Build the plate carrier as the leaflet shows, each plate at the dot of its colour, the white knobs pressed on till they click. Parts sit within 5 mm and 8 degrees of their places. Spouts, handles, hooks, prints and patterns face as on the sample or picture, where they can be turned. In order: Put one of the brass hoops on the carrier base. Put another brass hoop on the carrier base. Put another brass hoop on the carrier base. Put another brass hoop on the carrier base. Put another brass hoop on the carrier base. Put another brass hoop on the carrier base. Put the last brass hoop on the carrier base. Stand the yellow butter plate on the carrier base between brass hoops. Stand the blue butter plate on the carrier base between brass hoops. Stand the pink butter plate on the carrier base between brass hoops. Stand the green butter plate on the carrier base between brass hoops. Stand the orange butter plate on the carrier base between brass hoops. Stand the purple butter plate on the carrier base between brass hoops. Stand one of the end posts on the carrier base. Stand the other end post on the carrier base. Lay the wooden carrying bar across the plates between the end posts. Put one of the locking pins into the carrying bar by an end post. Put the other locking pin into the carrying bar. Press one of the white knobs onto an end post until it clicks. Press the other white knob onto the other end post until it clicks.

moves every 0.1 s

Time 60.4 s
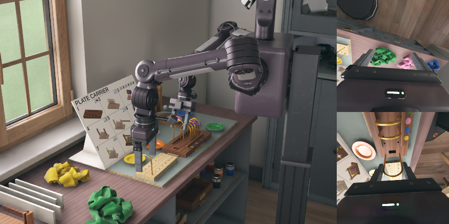C521 R513715745483594471586500450053e573620811 L482678589500600500468500405110e551585571

R518507531501501500500
R512511521
R507513512
R503512506e499501500
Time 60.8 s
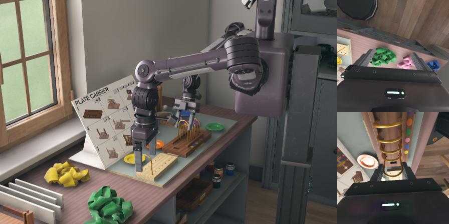C521 R517720753483595472586500449053e582622814 L482678589500600500468500405110e551585571

R502509502
R501504500
hold
hold
hold
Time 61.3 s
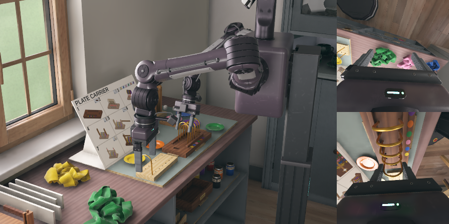C521 R517722753483595472586500449053e581622814 L482678589500600500468500405110e551585571

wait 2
R501501500500500499500
R501502500501500499500
R501502501
R502502501
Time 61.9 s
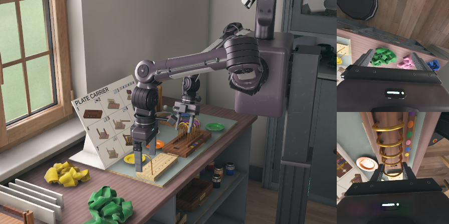C521 R517723753484595473586500449053e580622814 L482678589500600500468500405110e551585571

R501502500
hold
R501503500
R501506500
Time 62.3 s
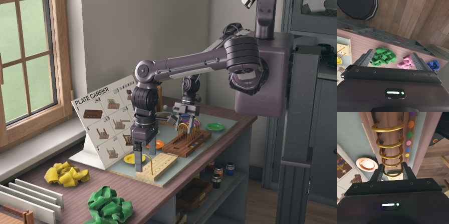C521 R517724753484595473586500449053e580623813 L482678589500600500468500405110e551585571

R502509500
R502510501
R502511501
R502510501
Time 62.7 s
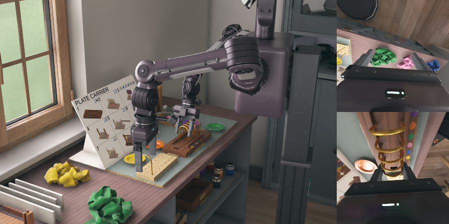C521 R517727753484595473586500449053e579624813 L482678589500600500468500405110e551585571

hold
hold
hold
R502504501
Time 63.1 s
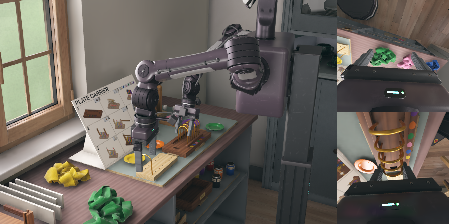C521 R517727753484595473586500449053e579624813 L482678589500600500468500405110e550585571

R502501501500500499518
R502500501
hold
R502500501
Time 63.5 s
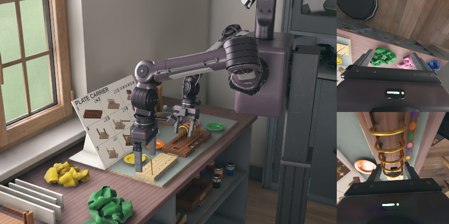C521 R517727753484595473586500449071e579624813 L482678589500600500468500405110e551585571

hold
hold
R501498500
R501493501
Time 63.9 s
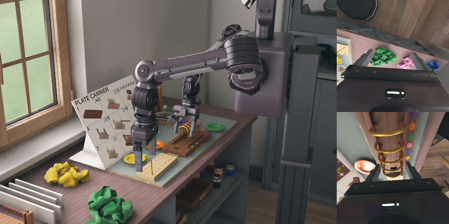C521 R517727753485595473586499449071e579624813 L482678589500600500468500405110e551585571

R500486500
R499478498
R498473494
R493475485e489489497
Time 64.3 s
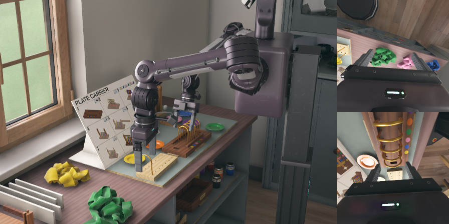C521 R516718752484595473586500449071e580621814 L482678589500600500468500405110e551585571

R488479475e477491492
R482487465499499501500e466496485
R477494457e459499481
R476498454e454501474
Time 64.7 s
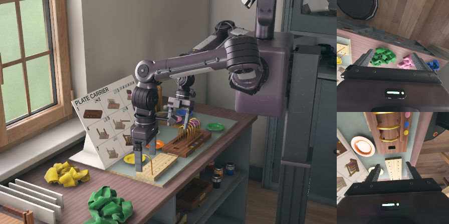C521 R508712737484595472586500450071e566619808 L482678589500600500468500405110e551585571

R476499453499499500500e455503469
R476500453e459505468
R476500453499499501500e463506467
R476500454499499502500e466506463
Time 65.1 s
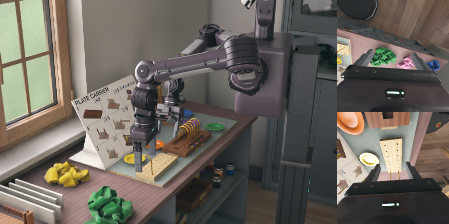C521 R496712716484594471587499451071e548620794 L482678589500600500468500405110e551585571

R476500454e468505461
R476500454499500501500e472506458
R476500454498499501500e474506457
R477500455
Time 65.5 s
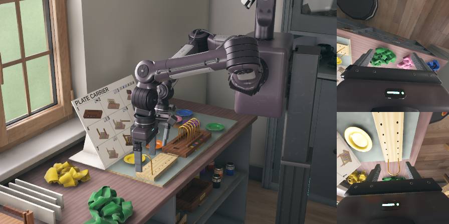C521 R485713695483594469588500452071e535623776 L482678589500600500468500405110e551585571

R479502458
R483503466499500501500
R488504476
R495502488
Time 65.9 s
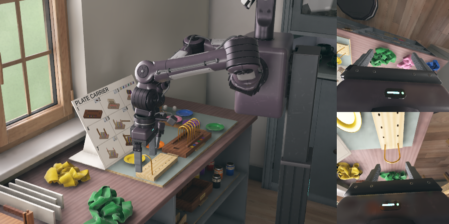C521 R476715680483593468588499452071e529626760 L482678589500600500468500405110e551585571

hold
R501499502
hold
hold
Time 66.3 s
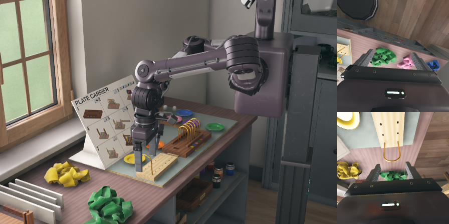C521 R476715679483593468588500452071e529626759 L482678589500600500468500405110e551585571

hold
hold
hold
hold
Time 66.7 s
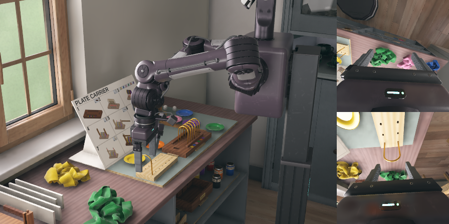C521 R476715679483593468588500452071e529626759 L482678589500600500468500405110e551585571

R501505502500499500500
R502512503
R503518503
R503522503
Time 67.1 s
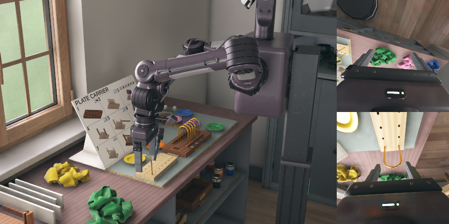C521 R476721680483593468588500453071e529629759 L482678589500600500468500405110e551585571

R502521503e501509496
R502516502499500501500
R502508501
R502502502
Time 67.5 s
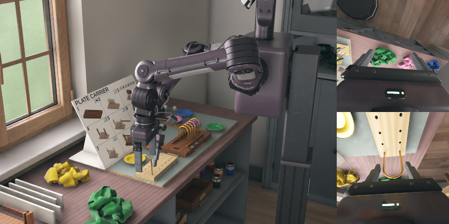C521 R476727680483593467588500453071e530632759 L482678589500600500468500405110e551585571

hold
R501499501500500500473
hold
hold
hold
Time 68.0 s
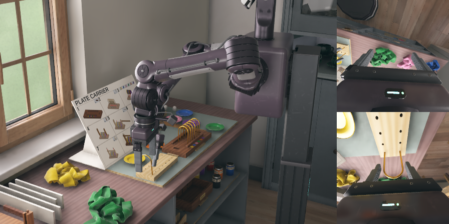C521 R476727680483593467588500453061e530632759 L482678589500600500468500405110e551585571

hold
hold
hold
hold
R501494500
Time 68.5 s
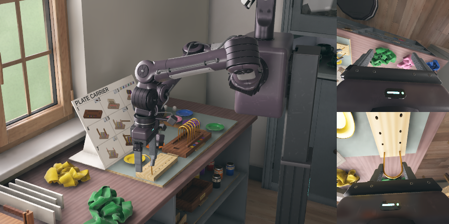C521 R476727680483593467588500453053e530632759 L482678589500600500468500405110e551585571

R501488500
R502482500
R503480503
R507482512499500501500
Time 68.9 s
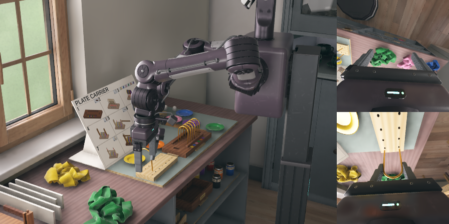C521 R477720681483593467588500453053e530629760 L482678589500600500468500405110e551585571

R513487523
R519491535498501501500e513493538
R524495543497501501500e520495546
R526497546496500502500e527497550
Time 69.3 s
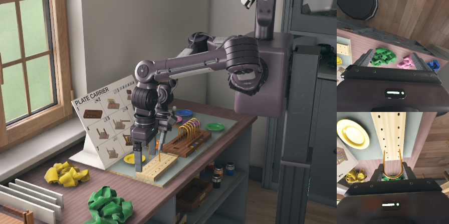C521 R486716697480591464588500452053e536626778 L482678589500600500468500405110e551585571

R526497547497500502500e531497547
R526498547497500501500e535496544
R526498546497500501500
R526498547497501501500
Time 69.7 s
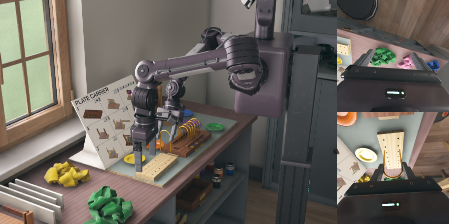C521 R497716718478589460588500452053e553624798 L482678589500600500468500405110e551585571

R525497547497501502500
R526498547497500502500e549495530
R526499546497500502500
R523502542497501501500
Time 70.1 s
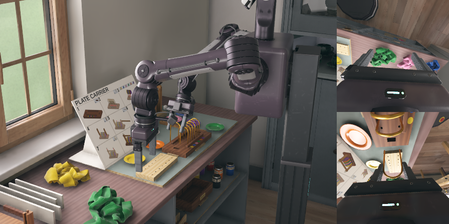C521 R508715738474586456587501451053e575623812 L482678589500600500468500405110e551585571

R520506536497501501500
R514511525
R508514514
R504513506
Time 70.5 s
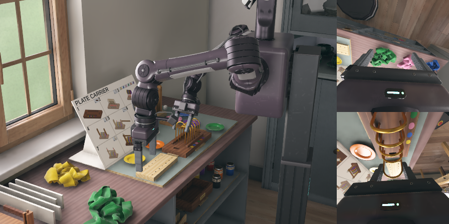C521 R514720747474585454587500450053e587625815 L482678589500600500468500405110e551585571

R502509502
R501505500
hold
hold
hold
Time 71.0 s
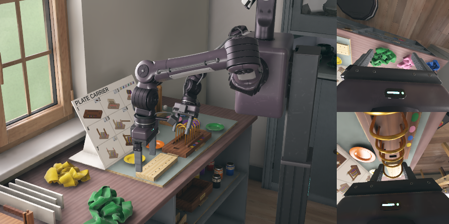C521 R514722748474585455587500450053e587626815 L482678589500600500468500405110e551585571

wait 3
R501500500
R501501499
R502502500
R502502501
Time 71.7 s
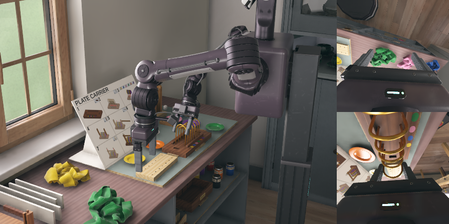C521 R514723747474585455587500450053e587626815 L482678589500600500468500405110e551585571

R501502500
R500502499
R501503499
R501506499e493501498
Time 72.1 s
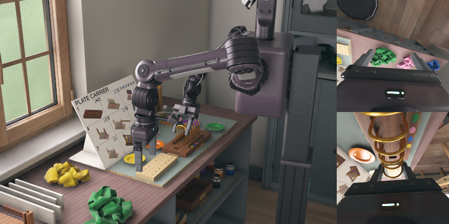C521 R514724747474585455587500450053e586627815 L482678589500600500468500405110e551585571

R501510500500501500500
R500510500
R501511500
R501509500
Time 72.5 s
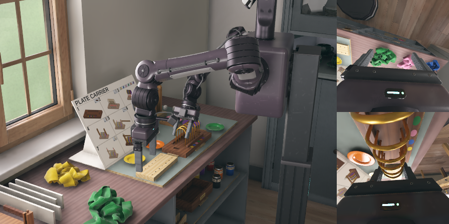C521 R514727747474585455586500450053e584627815 L482678589500600500468500405110e551585571

R501508501
R501509501500500500500
hold
hold
R501504500
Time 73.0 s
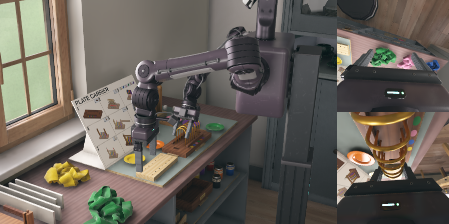C521 R514727747474585455587500450053e584627815 L482678589500600500468500405110e550585571

R501501500500500500518
R501500500
hold
R501500500500500500500
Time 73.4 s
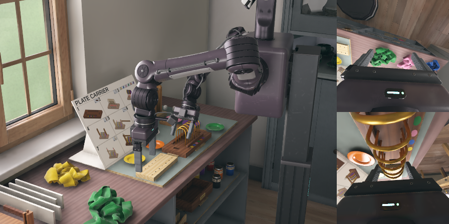C521 R513727747474585455587500450071e585628815 L482678589500600500468500405110e551585571

hold
hold
R501498500
R501493501
